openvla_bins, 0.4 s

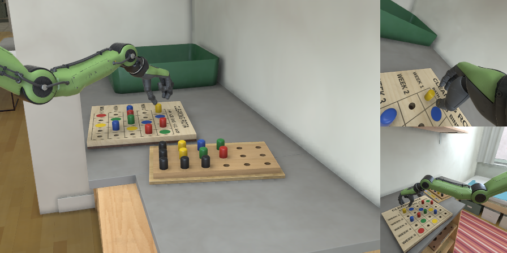R -99 -95 1454, 18 86 48, 71 -45 54, 31, tips 15 24 125, 24 70 126, 6 70 125, -10 41 61. Base. Camera 1299, -1 -94 -35

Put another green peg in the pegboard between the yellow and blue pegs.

165 145 67 129 162 140 85 128 128 128 128 128 128 128 128 128 128 127 130 128 128 128
